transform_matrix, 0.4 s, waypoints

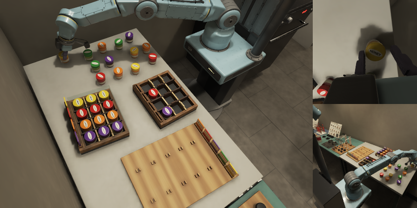R 795 -265 50, 31 -4 -95, -12 -99 0, 55. Base. Camera 914 581 861, -36 -41 -84, -83 55 9
matrix: 0.943 -0.115 0.313 0.795 -0.109 -0.993 -0.038 -0.265 0.315 0.002 -0.949 0.050; gripper: 0.055
base: 0.000 0.000 0.000

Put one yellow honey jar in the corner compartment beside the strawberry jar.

matrix: 0.943 -0.115 0.312 0.795 -0.109 -0.993 -0.038 -0.265 0.315 0.002 -0.949 0.049; gripper: 0.034
base: 0.000 0.001 0.000
